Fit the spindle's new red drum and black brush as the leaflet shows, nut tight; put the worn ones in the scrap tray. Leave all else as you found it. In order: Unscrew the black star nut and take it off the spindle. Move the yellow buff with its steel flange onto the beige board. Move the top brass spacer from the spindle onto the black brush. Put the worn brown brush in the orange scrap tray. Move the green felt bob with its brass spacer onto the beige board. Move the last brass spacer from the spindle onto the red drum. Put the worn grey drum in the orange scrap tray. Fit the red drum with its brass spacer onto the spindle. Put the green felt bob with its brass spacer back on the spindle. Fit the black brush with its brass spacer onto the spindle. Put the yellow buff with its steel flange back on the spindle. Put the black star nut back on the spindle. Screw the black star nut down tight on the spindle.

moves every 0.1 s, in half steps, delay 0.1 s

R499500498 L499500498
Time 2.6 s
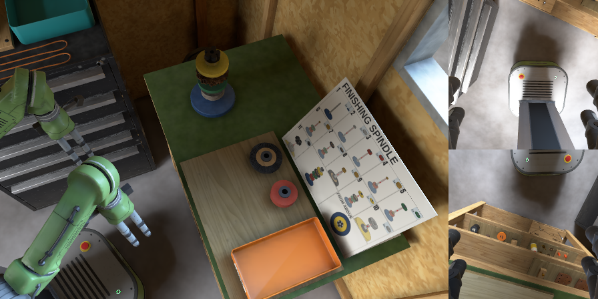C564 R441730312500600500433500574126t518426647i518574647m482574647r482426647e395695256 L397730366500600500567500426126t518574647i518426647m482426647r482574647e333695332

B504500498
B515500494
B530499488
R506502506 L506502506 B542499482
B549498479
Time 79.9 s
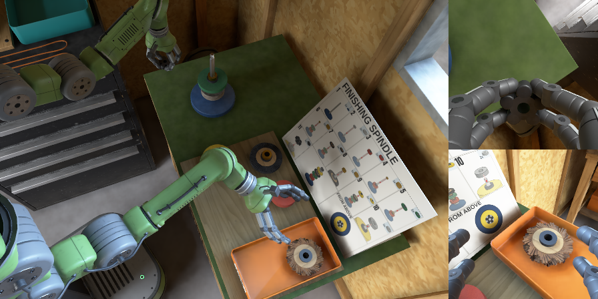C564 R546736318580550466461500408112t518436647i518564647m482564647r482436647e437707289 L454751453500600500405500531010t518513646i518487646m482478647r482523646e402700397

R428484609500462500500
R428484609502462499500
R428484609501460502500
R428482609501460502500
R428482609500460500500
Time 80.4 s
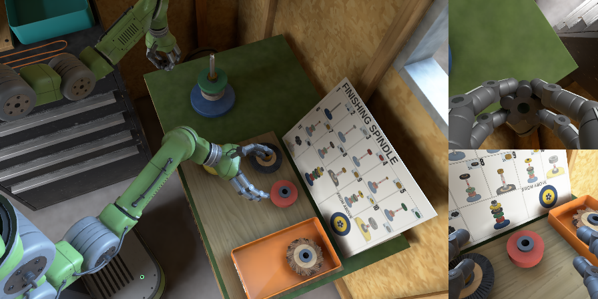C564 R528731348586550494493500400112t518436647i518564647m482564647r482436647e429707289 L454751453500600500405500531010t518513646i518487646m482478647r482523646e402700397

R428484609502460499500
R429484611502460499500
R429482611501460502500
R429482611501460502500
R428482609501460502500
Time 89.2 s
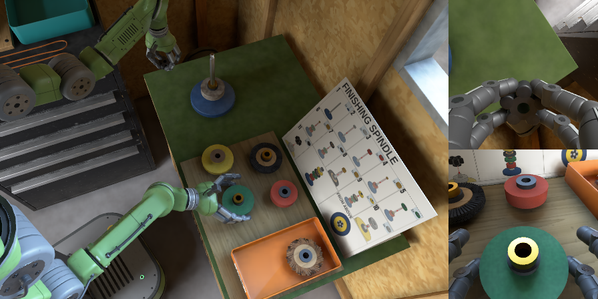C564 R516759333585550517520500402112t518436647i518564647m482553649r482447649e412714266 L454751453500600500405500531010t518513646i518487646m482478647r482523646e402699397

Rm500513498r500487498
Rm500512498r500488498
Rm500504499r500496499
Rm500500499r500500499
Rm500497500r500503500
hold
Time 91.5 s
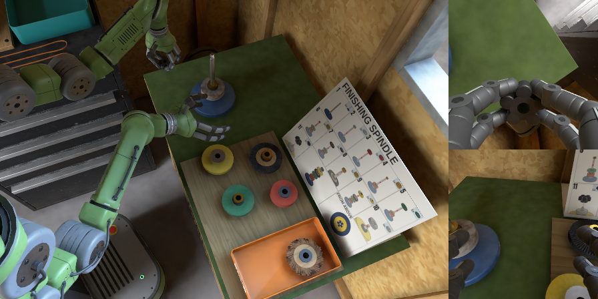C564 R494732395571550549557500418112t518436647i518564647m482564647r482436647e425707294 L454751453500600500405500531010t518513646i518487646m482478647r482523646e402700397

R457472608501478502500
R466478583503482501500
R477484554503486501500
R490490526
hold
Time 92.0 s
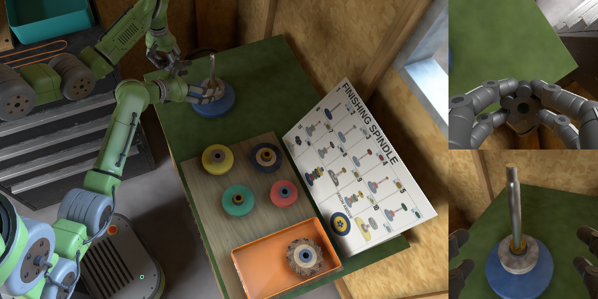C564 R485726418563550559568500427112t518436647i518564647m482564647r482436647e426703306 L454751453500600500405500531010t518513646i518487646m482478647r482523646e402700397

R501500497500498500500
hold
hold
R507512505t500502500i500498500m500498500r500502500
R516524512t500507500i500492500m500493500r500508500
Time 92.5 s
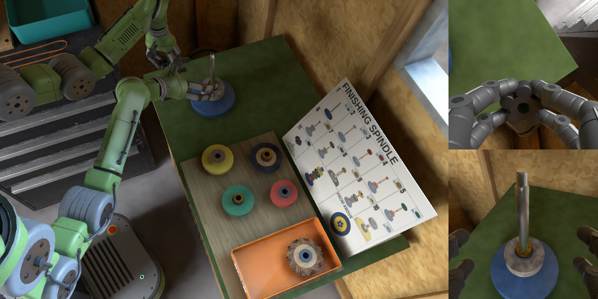C564 R486726419563550560569500428112t518436647i518564647m482564647r482436647e427703307 L454751453500600500405500531010t518513646i518487646m482478647r482523646e402700397

R526538522t500511500i500488500m500489500r500511500
R532548528t500509500i500488500m500489500r500511500
R533550530t500507500i500488500m500489500r500511500
R529546527t500504500i500488500m500489500r500511500
R522534520t500505500i500488500m500489500r500511500
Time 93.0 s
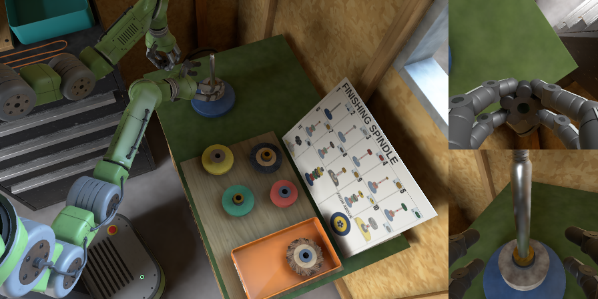C564 R492736425563550560569500427086t518448647i518550647m482551647r482449647e430703313 L454751453500600500405500531010t518513646i518487646m482478647r482523646e402700397

R514524513t500506500i500488500m500489500r500511500
R507510505t500508500i500490500m500488500r500512500
Rt500509500i500495500m500495500r500505500
Rt500509500i500496500m500495500r500505500
Ri500499500m500499500r500501500
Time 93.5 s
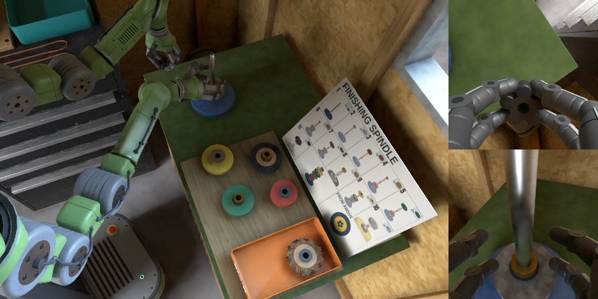C564 R496742429563550560569500428059t518459647i518534647m482536647r482465647e432703318 L454751453500600500405500531010t518513646i518487646m482478647r482523646e402700397

Rt500508499i500485497m500484497r500516497
Rt500502500i500499500m500498500r500502500
Ri500501500m500494500r500506500
Ri500505501m500491501r500509501
hold
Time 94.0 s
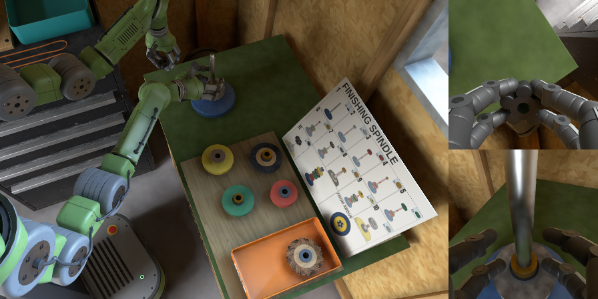C564 R496742429563550560569500428049t518465647i518530646m482528647r482472647e432703318 L454751453500600500405500531010t518513646i518487646m482478647r482523646e402700397

hold
Rm500496500
Rm500494499r500505499
Rm500491498r500507498
Rm500489497r500510498
Rm500488496r500511497
Rm500487495r500513496
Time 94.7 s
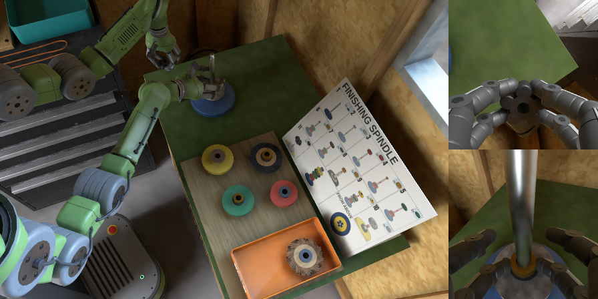C564 R496742429563550560569500428050t518465647i518531646m482519647r482480647e432703318 L454751453500600500405500531010t518513646i518487646m482478647r482523646e402700397

Rm500486495r500515495
hold
hold
R501480497 Lt501489495i499512496m499530486r499474490
R501460497
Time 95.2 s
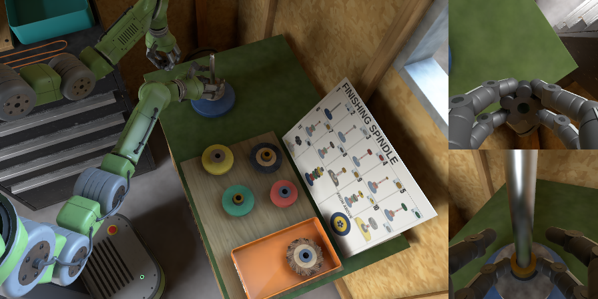C564 R496742429563550560569500428050t518465647i518531646m482519647r482480647e432703318 L454751453500600500405500531010t518513646i518487646m482478647r482523646e402700397

R501432497
R498416497
R498404497
R498402497
R501404497
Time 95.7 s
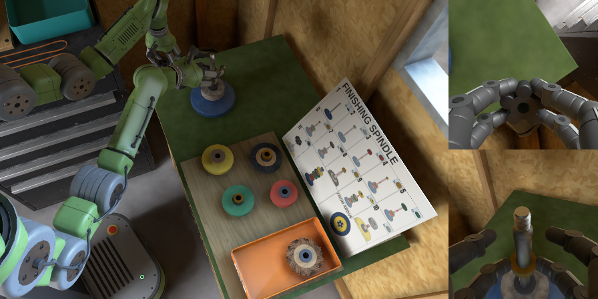C564 R496723428563550560569500428050t518465647i518531646m482519647r482480647e432698317 L454751453500600500405500531010t519513646i518487646m482478647r482523646e402700397

R501404497
R501404497
R500410496
R506434485
R513460474
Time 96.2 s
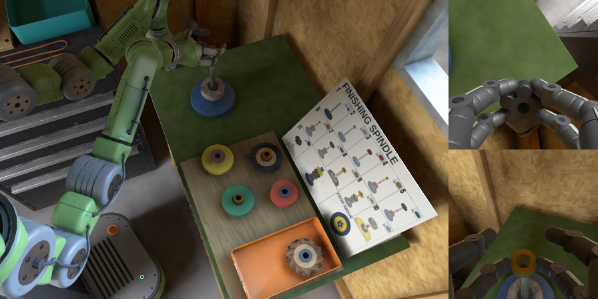C564 R496699428563550560569500428050t518465647i518531646m482519647r482480647e433689319 L454751453500600500405500531010t519513646i518487646m482478647r482523646e402700397

R518490467e506498483
R518504467e505504481
R512508477e505504488
Re503502498
hold
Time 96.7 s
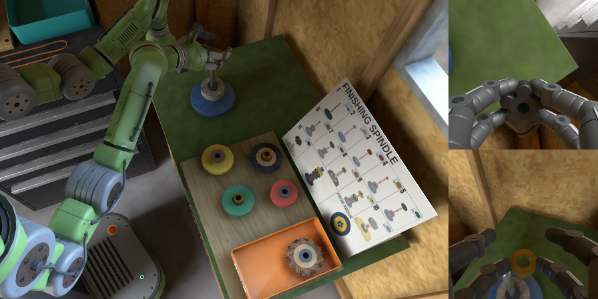C564 R500698422563550560569500428050t518465647i518531646m482519647r482480647e434689315 L454751453500600500405500531010t519513646i518487646m482478647r482523646e402699397

hold
R498498497
R501500493500502500500
R509506479500508500500
R522516461500516500500
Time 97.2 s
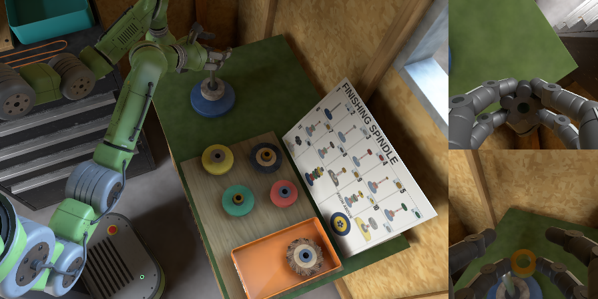C564 R500699421564550559568500426050t518465647i518531646m482519647r482480647e434690315 L454751453500600500405500531010t519513646i518487646m482478647r482523646e402699397

R537532436500528500500
R551544414500538500500
R561552400500544500500
R564554393500546500500
R565556391500548500500
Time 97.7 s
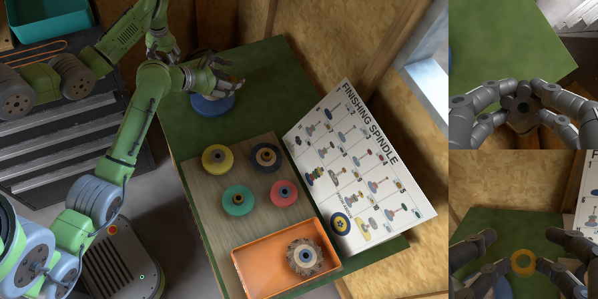C564 R513710400578550536542500409050t518465647i518531646m482519647r482480647e433696308 L454751453500600500405500531010t519513646i518487646m482478647r482523646e402699397

R566556392499550498500
R564554393499550498500
R566554392499548498500
R566556392500548500500
R567556394500548500500
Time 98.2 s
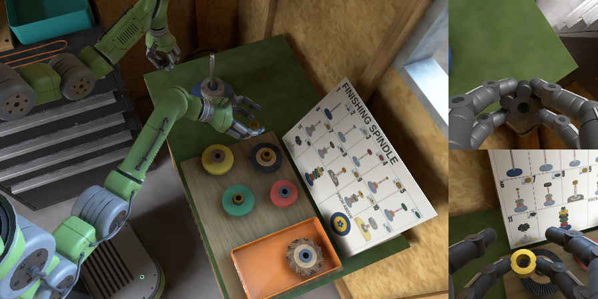C564 R530725371587550501501500400050t518465647i518531646m482519647r482480647e436701304 L454751453500600500405500531010t519513646i518487646m482478647r482523646e402699397

R567554394500548500500
R567554394500548500500
R564552398500548500500
R559548405500544500500
R547536424498534501500
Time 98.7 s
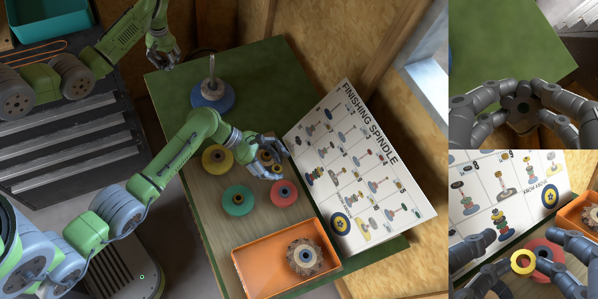C564 R546739345580550467462501408050t518465647i518531646m482519647r482480647e446702306 L454751453500600500405500531010t519513646i518487646m482478647r482523646e402699397

R530524447498522501500
R514510472500512500500
hold
hold
hold
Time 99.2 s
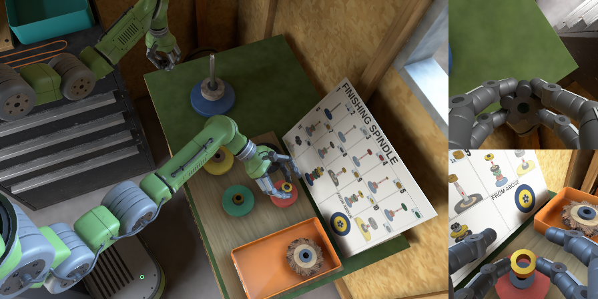C564 R550742338576550458452500412050t518465647i518531646m482519647r482480647e450701307 L454751453500600500405500531010t519513646i518487646m482478647r482523646e401699397

hold
hold
R500512500
R503526501
R503532501
R500530500
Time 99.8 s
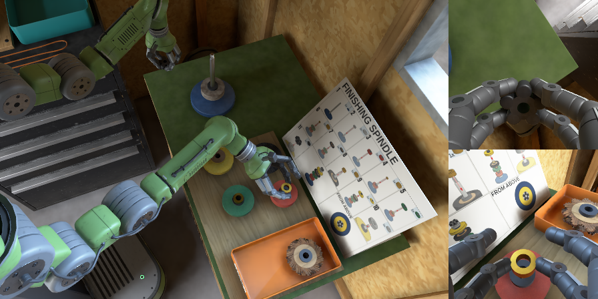C564 R551746338576550458452500412050t518465647i518531646m482519647r482480647e451701308 L454751453500600500405500531010t519513646i518487646m482478647r482523646e402699397

R500524500 Lt499489495i501513494m501530486r501474490
R499516498
R498506497
hold
hold
